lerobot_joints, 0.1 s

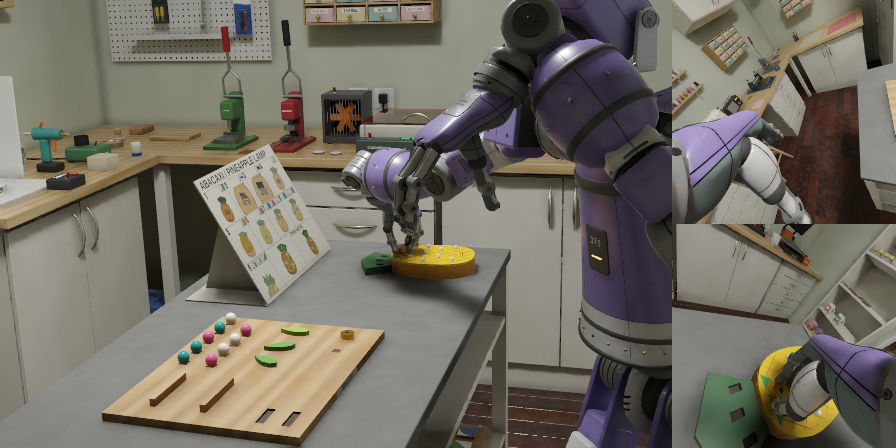R joints 18 58 60 31 -18 -93 99, 15 -774 914, 0 0 -100, -99 -10 0, 17, tips 15 30 124, 24 63 126, 6 61 125, -10 43 56. L joints 89 52 -34 119 70 -113 48, 427 234 1281, 0 0 -100, -100 0 0, 96, tips 15 12 123, 21 -106 124, 4 -106 125, -13 -107 122. Torso joints 520. Base. Camera 954 1235 1569, -35 -90 -26, -93 37 -4
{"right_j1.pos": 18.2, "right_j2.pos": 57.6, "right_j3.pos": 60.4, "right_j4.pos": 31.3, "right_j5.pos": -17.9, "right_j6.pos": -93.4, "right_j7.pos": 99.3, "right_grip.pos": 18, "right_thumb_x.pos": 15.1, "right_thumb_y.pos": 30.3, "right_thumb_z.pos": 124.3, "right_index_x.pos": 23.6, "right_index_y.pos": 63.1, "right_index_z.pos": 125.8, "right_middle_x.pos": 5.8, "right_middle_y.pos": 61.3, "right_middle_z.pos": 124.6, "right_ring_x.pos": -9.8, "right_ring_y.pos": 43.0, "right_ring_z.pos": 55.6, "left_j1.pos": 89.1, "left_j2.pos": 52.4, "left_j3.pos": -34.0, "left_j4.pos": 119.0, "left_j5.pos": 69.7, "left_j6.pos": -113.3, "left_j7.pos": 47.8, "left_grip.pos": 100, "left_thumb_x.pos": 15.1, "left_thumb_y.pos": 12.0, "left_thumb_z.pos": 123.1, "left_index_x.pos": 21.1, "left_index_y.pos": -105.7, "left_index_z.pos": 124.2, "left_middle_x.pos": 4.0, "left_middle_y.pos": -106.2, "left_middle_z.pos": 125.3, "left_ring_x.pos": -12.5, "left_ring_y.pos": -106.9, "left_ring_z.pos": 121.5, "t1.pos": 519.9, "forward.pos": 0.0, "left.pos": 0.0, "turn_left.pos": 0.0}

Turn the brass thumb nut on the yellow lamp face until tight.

{"right_j1.pos": 18.1, "right_j2.pos": 57.6, "right_j3.pos": 60.5, "right_j4.pos": 31.4, "right_j5.pos": -17.8, "right_j6.pos": -93.6, "right_j7.pos": 99.1, "right_grip.pos": 2, "right_thumb_x.pos": 18.7, "right_thumb_y.pos": 42.4, "right_thumb_z.pos": 121.2, "right_index_x.pos": 21.9, "right_index_y.pos": 54.9, "right_index_z.pos": 122.7, "right_middle_x.pos": 5.8, "right_middle_y.pos": 58.3, "right_middle_z.pos": 123.5, "right_ring_x.pos": -9.8, "right_ring_y.pos": 43.0, "right_ring_z.pos": 55.5, "left_j1.pos": 89.1, "left_j2.pos": 52.4, "left_j3.pos": -33.9, "left_j4.pos": 119.0, "left_j5.pos": 69.7, "left_j6.pos": -113.3, "left_j7.pos": 47.8, "left_grip.pos": 100, "left_thumb_x.pos": 15.1, "left_thumb_y.pos": 12.0, "left_thumb_z.pos": 123.1, "left_index_x.pos": 21.1, "left_index_y.pos": -105.7, "left_index_z.pos": 124.2, "left_middle_x.pos": 4.0, "left_middle_y.pos": -106.2, "left_middle_z.pos": 125.3, "left_ring_x.pos": -12.5, "left_ring_y.pos": -106.9, "left_ring_z.pos": 121.5, "t1.pos": 519.9, "forward.pos": -0.1, "left.pos": -0.2, "turn_left.pos": 0.0}
